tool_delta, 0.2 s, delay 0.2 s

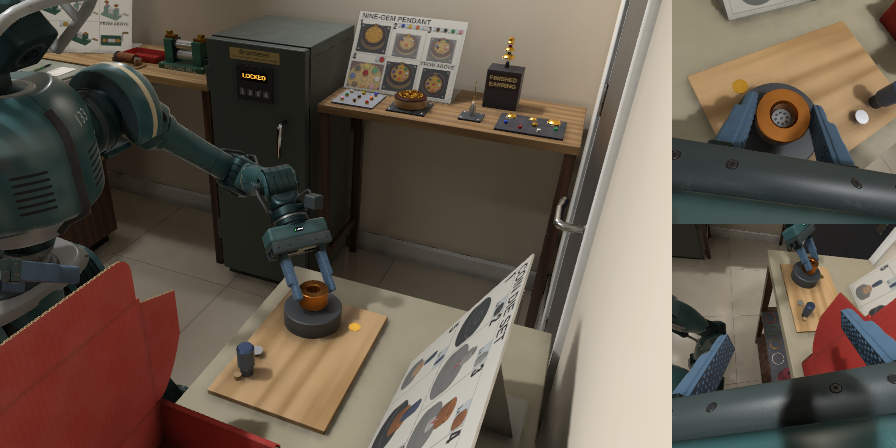R -353 436 602, 58 51 64, 81 -42 -40, 110. L -22 621 845, 34 65 -67, -89 -1 -46, 53. Camera 700, 1 50 87, 100 -3 0

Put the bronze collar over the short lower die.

R500500500 L495500503500500500490
